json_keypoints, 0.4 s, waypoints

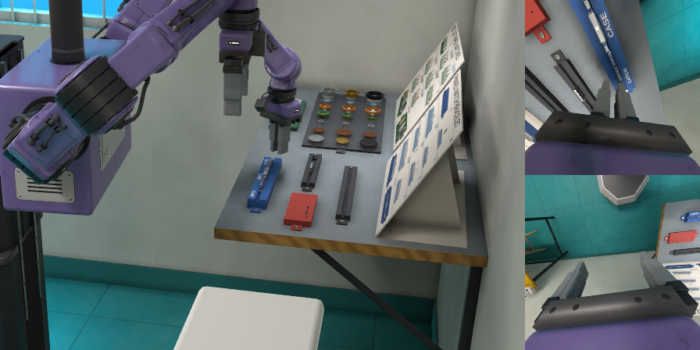R 387 -172 391, 0 0 -100, 0 100 0, 94. L 435 420 68, 0 0 -100, -77 64 0, 14. Base. Camera 530 -1562 868, -6 91 -40, 100 8 3
{"right": {"points": [387.2, -172.5, 511.3, 387.1, -229.4, 391.3, 387.1, -115.4, 391.4]}, "left": {"points": [435.0, 420.1, 188.4, 421.6, 430.9, 68.5, 447.6, 409.4, 68.4]}, "base": [0.0, 0.0, 0.000]}

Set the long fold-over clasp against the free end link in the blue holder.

{"right": {"points": [387.0, -173.0, 511.3, 386.9, -229.9, 391.3, 387.0, -115.9, 391.4]}, "left": {"points": [467.6, 418.4, 189.1, 468.5, 434.6, 69.1, 466.4, 401.0, 69.2]}, "base": [-0.1, 0.0, 0.000]}
